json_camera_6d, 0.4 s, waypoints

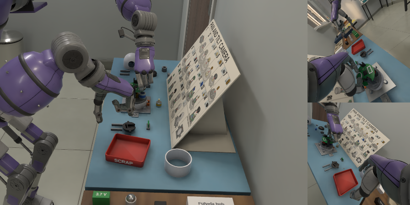R -98 31 816, -6 83 55, 91 -18 38, 46, tips 15 5 124, 15 88 125, 7 44 74, -10 40 66. L -38 -51 1086, 5 83 56, 0 -56 83, 9, tips 18 -29 107, 18 -62 108, 6 -44 63, -10 -42 56. Base. Camera 633, 6 -83 -55
{"right": {"position": [-0.098, 0.031, 0.816], "rotation": [-0.419, -0.519, 0.745, 0.906, -0.184, 0.381], "gripper": 0.046, "thumb": [0.015, 0.005, 0.124], "index": [0.015, 0.088, 0.125], "middle": [0.007, 0.044, 0.074], "ring": [-0.010, 0.040, 0.066]}, "left": {"position": [-0.038, -0.051, 1.086], "rotation": [-0.999, 0.040, 0.023, -0.003, -0.561, 0.828], "gripper": 0.009, "thumb": [0.018, -0.029, 0.107], "index": [0.018, -0.062, 0.108], "middle": [0.006, -0.044, 0.063], "ring": [-0.010, -0.042, 0.056]}, "base": [0.000, 0.000, 0.000]}

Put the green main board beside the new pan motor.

{"right": {"position": [-0.098, 0.031, 0.816], "rotation": [-0.419, -0.519, 0.745, 0.906, -0.184, 0.381], "gripper": 0.046, "thumb": [0.015, 0.005, 0.124], "index": [0.015, 0.089, 0.125], "middle": [0.007, 0.044, 0.074], "ring": [-0.010, 0.040, 0.066]}, "left": {"position": [-0.038, -0.042, 1.092], "rotation": [-0.999, 0.040, 0.024, -0.003, -0.561, 0.828], "gripper": 0.000, "thumb": [0.019, -0.040, 0.102], "index": [0.020, -0.050, 0.102], "middle": [0.006, -0.044, 0.063], "ring": [-0.010, -0.042, 0.056]}, "base": [0.000, 0.000, 0.000]}
